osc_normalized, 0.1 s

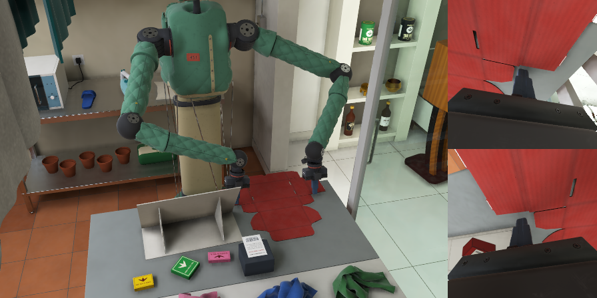R 698 56 814, 26 -10 -96, 1 100 -10, 0. L 700 447 803, 26 0 -97, 0 100 0, 0. Base. Camera 2221 -292 2138, -82 16 -55, 20 98 -2

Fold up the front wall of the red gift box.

[-0.098, 0.055, 0.037, 0.015, 0.001, 0.001, 1.00, 0.003, -0.020, 0.044, -0.002, 0.031, 0.000, 0.99, 0.000, 0.000, 0.000]
